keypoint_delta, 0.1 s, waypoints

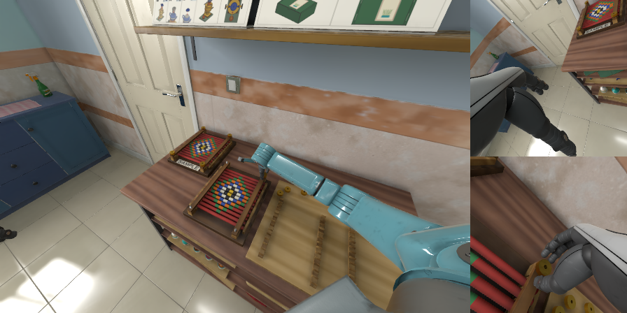R 132 555 519, 0 100 0, 45 0 89, 34, tips 15 22 124, 24 70 125, 6 71 125. L -430 326 86, 0 100 0, 37 0 -93, 96, tips 15 12 123, 21 -106 124, 4 -106 125. Base. Head -22 41. Camera 1431, 0 65 76, 100 0 0

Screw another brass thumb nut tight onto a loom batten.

R501490500494500493502500507t500496500i500505500m500504500 L500501500 B500500500 E505500
